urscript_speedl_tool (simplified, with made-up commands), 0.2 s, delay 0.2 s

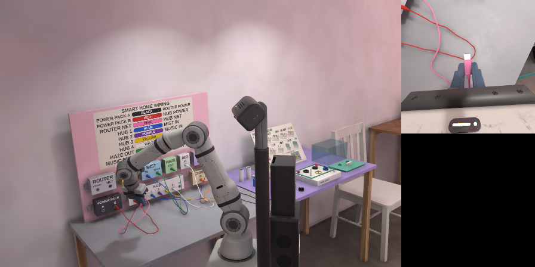R -326 751 1672, 20 90 39, 90 -1 -44, 14. Base. Camera 1691, -1 25 97, 100 6 0

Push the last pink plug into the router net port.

speedl(in_tool([0.117, -0.180, 0.014, 0.52, 0.00, -1.07]), a=5)
rq_move(255)
set_base([0.000, 0.000, 0.00])
